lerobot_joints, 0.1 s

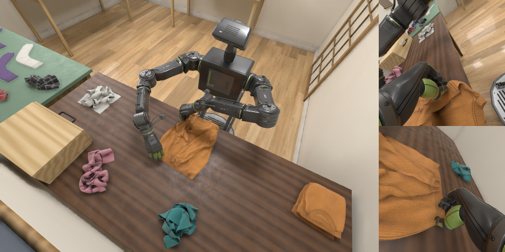R joints 87 32 -87 67 106 -55 -31, 617 -115 18, 2 4 -100, 50 86 5, 27, tips 15 26 124, 21 67 125, 4 68 125, -13 68 122, -27 70 109. L joints 109 18 -105 116 87 -38 25, 340 -97 49, 0 -3 -100, -19 98 -3, 0, tips 15 -38 124, 21 -52 126, 3 -49 125, -13 -47 122, -28 -49 109. Torso joints 245. Base. Camera 910 191 886, -51 -23 -83, -48 88 5
{"right_j1.pos": 86.8, "right_j2.pos": 32.2, "right_j3.pos": -86.6, "right_j4.pos": 67.2, "right_j5.pos": 106.1, "right_j6.pos": -54.9, "right_j7.pos": -31.0, "right_grip.pos": 28, "right_thumb_x.pos": 14.9, "right_thumb_y.pos": 25.9, "right_thumb_z.pos": 124.2, "right_index_x.pos": 20.9, "right_index_y.pos": 67.2, "right_index_z.pos": 125.1, "right_middle_x.pos": 4.1, "right_middle_y.pos": 67.8, "right_middle_z.pos": 125.0, "right_ring_x.pos": -12.7, "right_ring_y.pos": 67.9, "right_ring_z.pos": 121.7, "right_little_x.pos": -27.5, "right_little_y.pos": 69.5, "right_little_z.pos": 109.2, "left_j1.pos": 108.7, "left_j2.pos": 18.0, "left_j3.pos": -105.0, "left_j4.pos": 116.3, "left_j5.pos": 86.6, "left_j6.pos": -37.7, "left_j7.pos": 24.7, "left_grip.pos": 0, "left_thumb_x.pos": 15.0, "left_thumb_y.pos": -38.5, "left_thumb_z.pos": 124.3, "left_index_x.pos": 21.3, "left_index_y.pos": -51.7, "left_index_z.pos": 126.0, "left_middle_x.pos": 3.3, "left_middle_y.pos": -49.0, "left_middle_z.pos": 124.9, "left_ring_x.pos": -12.6, "left_ring_y.pos": -47.5, "left_ring_z.pos": 121.9, "left_little_x.pos": -27.6, "left_little_y.pos": -49.0, "left_little_z.pos": 109.2, "t1.pos": 244.5, "forward.pos": 0.0, "left.pos": 0.0, "turn_left.pos": 0.0}

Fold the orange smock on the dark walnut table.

{"right_j1.pos": 86.6, "right_j2.pos": 32.2, "right_j3.pos": -86.6, "right_j4.pos": 67.1, "right_j5.pos": 106.1, "right_j6.pos": -54.8, "right_j7.pos": -31.2, "right_grip.pos": 28, "right_thumb_x.pos": 15.1, "right_thumb_y.pos": 26.1, "right_thumb_z.pos": 124.2, "right_index_x.pos": 20.9, "right_index_y.pos": 67.3, "right_index_z.pos": 125.1, "right_middle_x.pos": 4.1, "right_middle_y.pos": 67.8, "right_middle_z.pos": 125.0, "right_ring_x.pos": -12.7, "right_ring_y.pos": 67.9, "right_ring_z.pos": 121.6, "right_little_x.pos": -27.4, "right_little_y.pos": 69.7, "right_little_z.pos": 109.3, "left_j1.pos": 108.7, "left_j2.pos": 18.0, "left_j3.pos": -105.0, "left_j4.pos": 116.3, "left_j5.pos": 86.6, "left_j6.pos": -37.7, "left_j7.pos": 24.7, "left_grip.pos": 0, "left_thumb_x.pos": 21.3, "left_thumb_y.pos": -79.7, "left_thumb_z.pos": 99.8, "left_index_x.pos": 19.1, "left_index_y.pos": -26.9, "left_index_z.pos": 113.5, "left_middle_x.pos": 5.0, "left_middle_y.pos": -38.4, "left_middle_z.pos": 118.2, "left_ring_x.pos": -12.5, "left_ring_y.pos": -47.4, "left_ring_z.pos": 121.9, "left_little_x.pos": -28.0, "left_little_y.pos": -48.4, "left_little_z.pos": 109.2, "t1.pos": 244.5, "forward.pos": 0.1, "left.pos": 0.0, "turn_left.pos": 0.0}
